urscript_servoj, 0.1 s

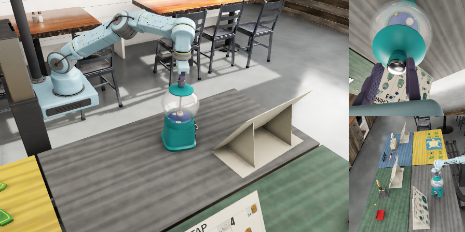R joints 42 56 -55 44 -99 -116 170, 398 -561 322, 0 0 -100, 47 88 0, 41. Torso joints 519. Base. Camera -203 -1424 879, 45 68 -58, 84 -53 3
servoj([0.7262, 0.9739, -0.9669, 0.7707, -1.7213, -2.0180, 2.9674])
rq_move(110)
set_torso([0.519])
set_base([0.000, 0.000, 0.0000])

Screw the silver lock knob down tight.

servoj([0.7138, 0.9637, -0.9717, 0.8004, -1.7346, -2.0007, 2.7775])
